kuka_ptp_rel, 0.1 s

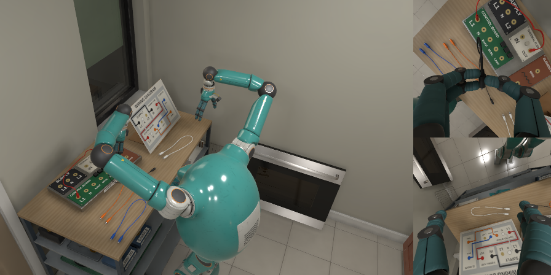R joints 7 127 26 108 -48 96 122, 319 -355 330, 0 0 -100, 0 100 0, 126, tips 0 -75 146, 12 74 147, -12 74 147. L joints 122 49 -91 88 -76 97 31, 499 140 259, 12 26 -96, 87 -49 -3, 6, tips 0 12 130, 12 -10 131, -12 -11 131. Torso joints 478. Base. Camera -533 852 1386, 44 -63 -64, -79 -61 7

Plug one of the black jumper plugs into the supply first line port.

R: PTP_REL {A1 -0.20, A2 0.10, A3 -0.01, A4 -0.02, A5 0.03, A6 -0.13, A7 -0.07}
L: PTP_REL {A1 1.27, A2 2.40, A3 -0.29, A4 1.39, A5 -0.99, A6 0.82, A7 -2.79}
L: GRIP(0.0)
L: SET_thumb({thumb_x 0.0, thumb_y -1.1, thumb_z -0.9})
